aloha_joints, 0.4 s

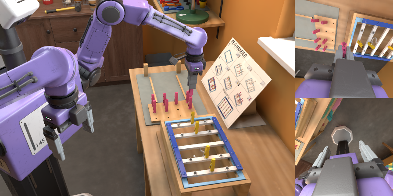R joints 150 36 74 107 100 120 -154, 345 -97 424, 0 0 -100, 0 -100 0, 94. L joints 159 4 -39 102 31 -69 13, 416 494 257, 0 1 -100, 62 -79 -1, 13. Torso joints 697. Base. Camera 752 -411 910, -42 68 -60, 86 51 -2
[2.769, 0.070, -0.683, 1.783, 0.535, -1.207, 0.225, 0.14, 2.624, 0.627, 1.287, 1.868, 1.750, 2.101, -2.684, 1.00, 0.697, 0.000, 0.000, 0.000]

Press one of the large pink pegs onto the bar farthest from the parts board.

[2.632, -0.037, -0.506, 1.604, 0.667, -1.310, 0.467, 0.01, 2.623, 0.627, 1.287, 1.869, 1.751, 2.100, -2.683, 1.00, 0.697, 0.000, 0.000, 0.000]
